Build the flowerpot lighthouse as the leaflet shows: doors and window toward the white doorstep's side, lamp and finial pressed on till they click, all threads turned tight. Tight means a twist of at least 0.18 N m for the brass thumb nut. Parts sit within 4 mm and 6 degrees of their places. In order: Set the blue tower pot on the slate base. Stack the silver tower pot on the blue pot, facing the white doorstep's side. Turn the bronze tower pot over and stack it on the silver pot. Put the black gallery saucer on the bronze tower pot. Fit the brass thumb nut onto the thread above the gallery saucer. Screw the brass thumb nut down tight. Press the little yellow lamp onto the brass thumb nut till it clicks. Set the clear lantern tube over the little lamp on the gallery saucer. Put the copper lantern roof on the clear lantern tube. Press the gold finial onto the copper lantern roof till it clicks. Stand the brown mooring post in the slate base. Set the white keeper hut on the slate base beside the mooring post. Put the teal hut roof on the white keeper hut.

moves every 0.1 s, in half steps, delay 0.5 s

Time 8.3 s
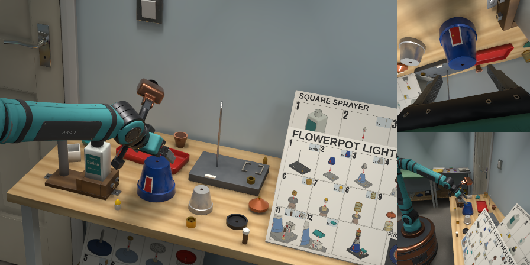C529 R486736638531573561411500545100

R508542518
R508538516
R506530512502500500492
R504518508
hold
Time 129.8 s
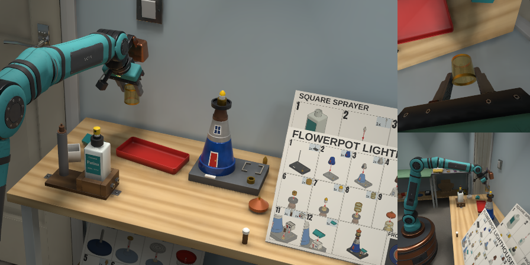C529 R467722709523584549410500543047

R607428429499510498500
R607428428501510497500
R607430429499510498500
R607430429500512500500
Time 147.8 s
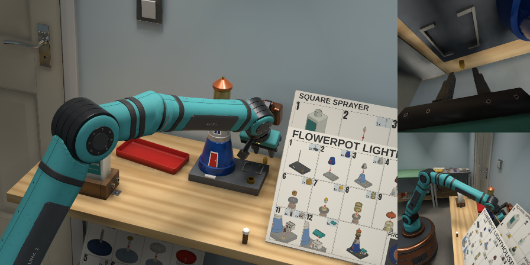C529 R567757684523581554409500540038

R499504503
hold
R497498499500500500470
hold
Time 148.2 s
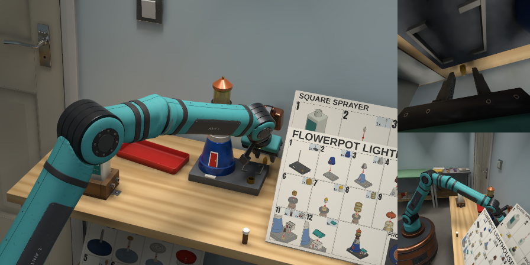C529 R568764687524581554409500540030

hold
hold
hold
hold
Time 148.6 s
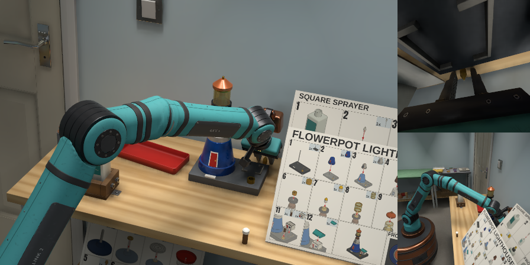C529 R569765687524581554409500540030

R497474499
R497448499
R495414498
R491392495
R485374491500498500500
R482362488
R478354486500496500500
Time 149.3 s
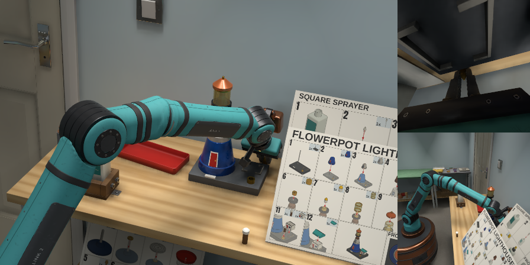C529 R569764687524581553409500540013

R478350485500496500500
R477352486498496501500
R477352486498496501500
R474352485
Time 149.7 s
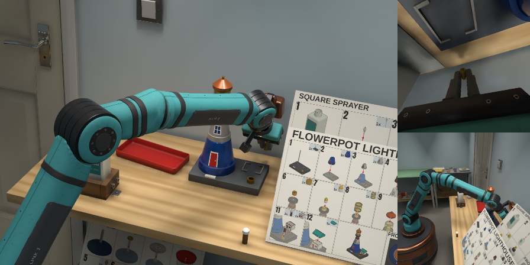C529 R567748687523581554408500540013

R473354483
R469354482
R461354479
R449360475498504501500
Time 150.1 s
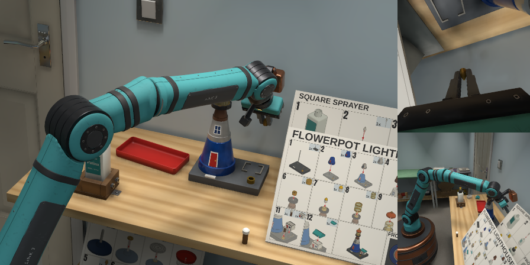C529 R564725684522581554408500538013

R436370470498510501500
R417396465498518501500
R397422457498526501500
R383454450500534500500
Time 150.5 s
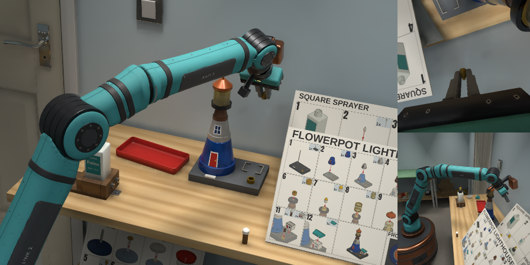C529 R561705682521582553407500537013

R379480451502536499500
R403508458503530498500
R434524471502520496500
R466524482
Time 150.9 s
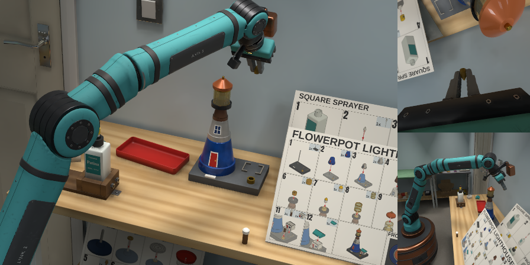C529 R550683677524582551410500543013

R484514492502504499500
hold
hold
hold
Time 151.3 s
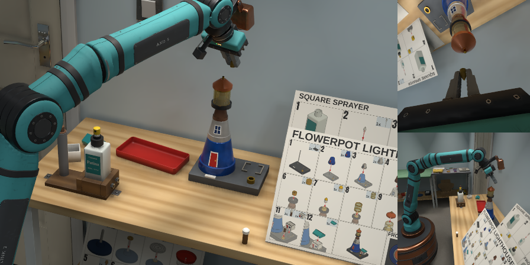C529 R533680670534581547419500558013

R498506497498500501500
R498516497
R498522497
R498522497
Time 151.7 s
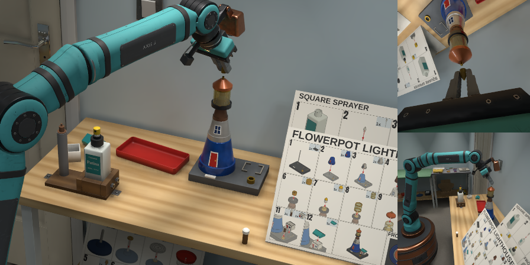C529 R531683669536581547420500561013

R498516497
R499512498
R498508501
R500510503
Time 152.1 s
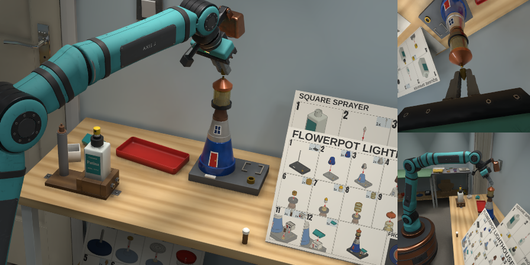C529 R531685669535581546420500561013

R500512503
R500514503498500501500
hold
hold
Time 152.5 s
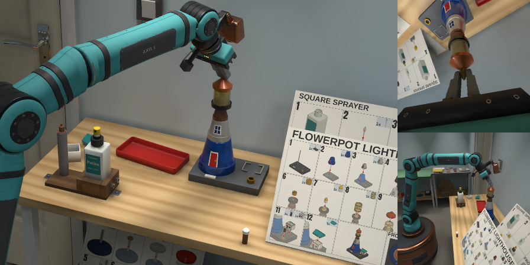C529 R531687668535581546420500561013

R501512502
hold
hold
R500506500
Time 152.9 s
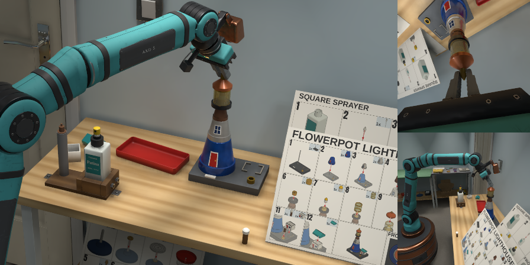C529 R531688668536581546421500561013

R498502501
R497496500
R497492500
hold
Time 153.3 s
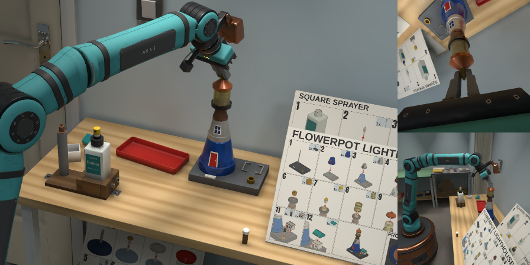C529 R531688668535581546420500561013

R498490497
R498492497
hold
hold
hold
